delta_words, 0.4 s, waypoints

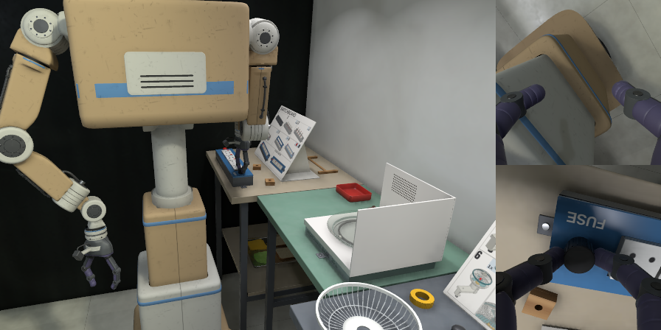R -21 523 1419, -1 100 1, -44 -1 90, 21, tips 0 -19 145, 0 19 147. L -430 699 879, 7 98 -16, -95 11 28, 58, tips 0 38 146, 0 -37 147. Base. Camera 1454, 0 34 94, 100 -1 0

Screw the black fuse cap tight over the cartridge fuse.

R up 1 near 2 cw 52 close 15t500511495i500477490 L tipaway 0 open 1t500501500i500499500 B500500500
